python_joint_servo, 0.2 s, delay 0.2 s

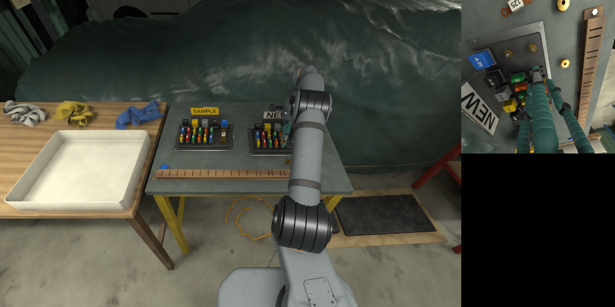R joints -7 19 62 48 -23 84 23, 705 -79 65, 0 2 -100, -86 -50 -1, 41. Torso joints 784. Base. Head 0 49. Camera 18 169 755, 66 0 -75, 0 -100 0
arm.servo_j([-0.125, 0.335, 1.079, 0.834, -0.402, 1.465, 0.401])
arm.gripper.move(0.041)
torso.move(0.784)
base.move(0.000, 0.000, 0.000)
head.move(0.001, 0.851)

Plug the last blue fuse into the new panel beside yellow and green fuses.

arm.servo_j([-0.084, 0.281, 1.038, 0.783, -0.448, 1.583, 0.372])
